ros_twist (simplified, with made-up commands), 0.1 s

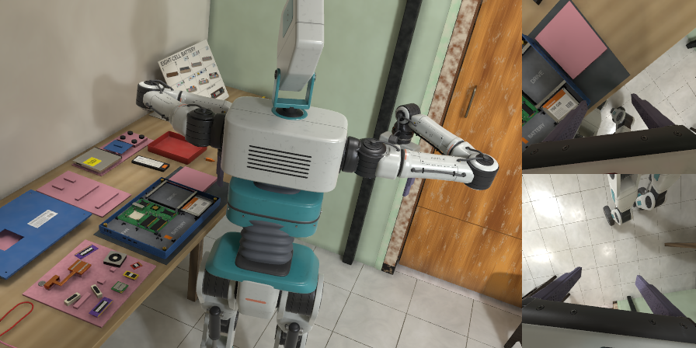R 305 -355 175, 0 0 -100, 55 83 0, 128. L 294 170 84, 0 0 -100, 69 -73 0, 104. Base. Camera -1325 -79 1094, 85 8 -51, 16 -98 12

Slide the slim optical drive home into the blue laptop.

right_twist: {linear: {x: 0.000, y: 0.000, z: 0.000}, angular: {x: 0.00, y: 0.00, z: 0.00}}
right_gripper: {position: 0.128}
left_twist: {linear: {x: 0.037, y: 0.229, z: 0.000}, angular: {x: -0.01, y: 0.00, z: -0.43}}
left_gripper: {position: 0.128}
cmd_vel: {linear: {x: 0.000, y: 0.000}, angular: {z: 0.00}}
